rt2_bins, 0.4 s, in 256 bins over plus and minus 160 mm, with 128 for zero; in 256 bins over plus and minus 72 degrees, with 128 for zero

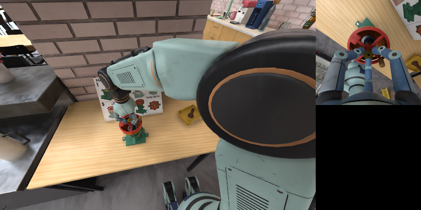R 372 286 195, 0 0 -100, 25 -97 0, 20, tips 0 -18 146, 16 9 146, -15 9 147. Base. Camera 54 197 638, 66 -11 -74, -17 -99 0

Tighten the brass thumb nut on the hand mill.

0 128 128 128 128 128 46 245 128 128 128 128 128 128 127 127 128 128 128 128
